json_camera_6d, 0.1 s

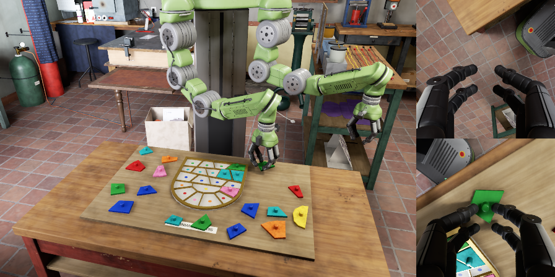R 210 94 1210, 1 87 49, 75 32 -58, 19, tips 18 -18 146, 18 17 147, -18 17 147, -18 -18 146. L 599 -4 1238, 0 87 49, -72 -34 61, 26, tips 18 21 147, 18 -21 147, -18 -21 147, -18 21 147. Base. Camera 716, -1 -87 -49
{"right": {"position": [0.210, 0.094, 1.210], "rotation": [0.660, -0.376, 0.650, 0.751, 0.318, -0.578], "gripper": 0.019, "thumb": [0.018, -0.018, 0.146], "index": [0.018, 0.017, 0.147], "middle": [-0.018, 0.017, 0.147], "ring": [-0.018, -0.018, 0.146]}, "left": {"position": [0.599, -0.004, 1.238], "rotation": [-0.698, 0.354, -0.622, -0.716, -0.339, 0.610], "gripper": 0.026, "thumb": [0.018, 0.021, 0.147], "index": [0.018, -0.021, 0.147], "middle": [-0.018, -0.021, 0.147], "ring": [-0.018, 0.021, 0.147]}, "base": [0.000, 0.000, 0.000]}

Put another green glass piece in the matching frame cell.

{"right": {"position": [0.210, 0.097, 1.211], "rotation": [0.660, -0.376, 0.650, 0.751, 0.317, -0.580], "gripper": 0.011, "thumb": [0.018, -0.014, 0.147], "index": [0.018, 0.012, 0.147], "middle": [-0.018, 0.012, 0.147], "ring": [-0.018, -0.014, 0.146]}, "left": {"position": [0.598, -0.004, 1.237], "rotation": [-0.698, 0.355, -0.622, -0.716, -0.339, 0.610], "gripper": 0.026, "thumb": [0.018, 0.021, 0.147], "index": [0.018, -0.021, 0.147], "middle": [-0.018, -0.021, 0.147], "ring": [-0.018, 0.021, 0.147]}, "base": [0.000, 0.000, 0.000]}
